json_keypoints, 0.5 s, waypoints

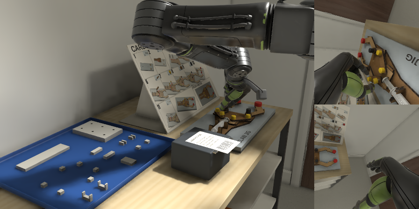R 381 -139 362, 0 0 -100, 100 0 0, 96, tips 15 -12 123, 21 106 124, 4 106 125, -13 107 122, -28 104 102. L 472 155 80, 50 24 -83, -44 90 0, 12, tips 15 -27 125, 15 -66 126, 7 -43 74, -10 -40 66, -21 -39 60. Base. Camera -465 675 450, 90 -28 -33, -29 -96 0
{"right": {"points": [380.8, -138.7, 482.3, 322.7, -138.8, 362.4, 438.7, -138.9, 362.2], "thumb": [15.0, -12.0, 123.1], "index": [21.1, 105.6, 124.2], "middle": [4.0, 106.3, 125.3], "ring": [-12.5, 106.7, 121.6], "little": [-28.1, 104.4, 102.2]}, "left": {"points": [412.5, 125.7, 179.8, 465.3, 169.6, 80.1, 479.6, 140.5, 80.1], "thumb": [15.4, -27.5, 124.8], "index": [15.2, -66.3, 125.6], "middle": [6.7, -43.5, 74.1], "ring": [-10.1, -40.0, 66.1], "little": [-21.1, -38.9, 59.9]}, "base": [0.0, 0.0, 0.000]}

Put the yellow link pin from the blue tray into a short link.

{"right": {"points": [380.6, -138.8, 482.2, 322.5, -139.0, 362.3, 438.5, -139.0, 362.1]}, "left": {"points": [455.2, 147.0, 201.2, 471.9, 173.5, 84.2, 486.5, 144.4, 84.2], "thumb": [15.5, -27.5, 124.8], "index": [15.3, -65.7, 125.4], "middle": [6.6, -43.6, 74.3], "ring": [-10.2, -40.6, 65.4], "little": [-20.8, -38.9, 59.8]}, "base": [0.0, 0.1, 0.000]}
